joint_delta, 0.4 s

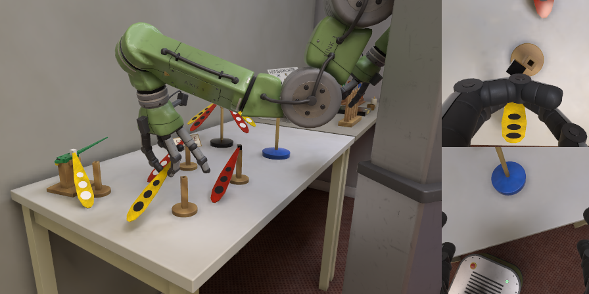R joints 20 -28 25 133 163 128 -163, 404 -189 1019, 53 32 -79, 38 -92 -11, 126, tips 18 -74 147, 18 74 147, -18 74 147, -18 -74 147. L joints 61 -44 54 100 133 154 95, 248 360 919, 20 -21 -96, -82 -57 -4, 47, tips 18 85 142, 18 22 103, -18 -16 147, -18 16 147. Torso joints 781. Base. Camera -427 479 1162, 90 -32 -29, -33 -94 1

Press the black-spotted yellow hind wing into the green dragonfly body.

L416619392567584346611499t500500500i500500500m500511496r500489496 B500500500
